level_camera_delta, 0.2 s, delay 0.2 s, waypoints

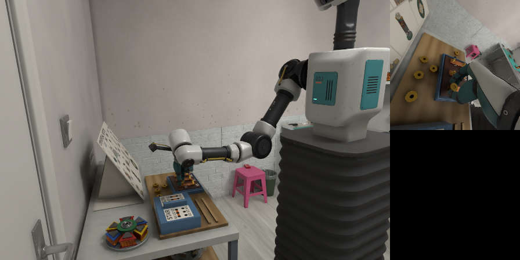R -72 429 935, -1 100 -1, 5 1 100, 17, tips 16 30 124, 24 61 126, 6 64 125, -10 43 56, -22 41 51. Base. Camera 493, -1 23 97, 100 3 0

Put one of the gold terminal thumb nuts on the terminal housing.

R501502499500488499517t500492500i500512500m500509500r500500502l500499502 B500499500
